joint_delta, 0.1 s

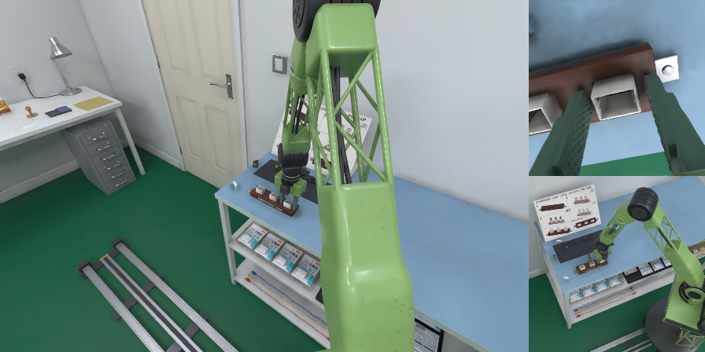R joints 2 37 127 0 16 44, 682 -22 827, 0 0 -100, -71 -70 0, 47. Torso joints 593. Head -9 39. Camera 25 181 1525, 77 -12 -63, -16 -99 0

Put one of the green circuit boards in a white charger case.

R500495499500506499500
